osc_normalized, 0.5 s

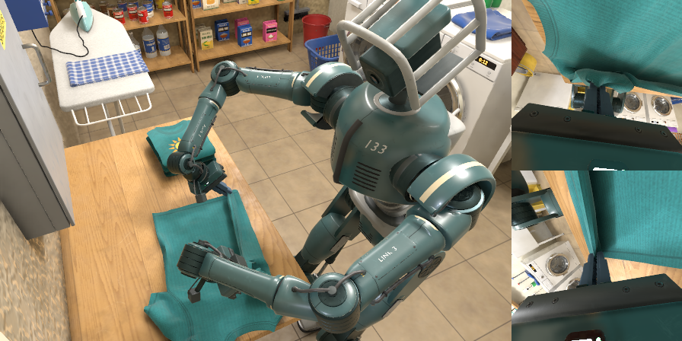R 340 -294 38, -61 1 -79, 79 -11 -61, 4. L 411 49 70, -62 0 -79, -7 -100 5, 3. Base. Camera 622 536 928, -31 -67 -68, -91 42 0

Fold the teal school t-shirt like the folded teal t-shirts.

[0.065, -0.015, -0.004, 0.001, 0.031, 0.000, 0.90, 0.074, -0.058, -0.001, 0.000, 0.000, 0.000, 0.90, 0.000, 0.000, 0.000]
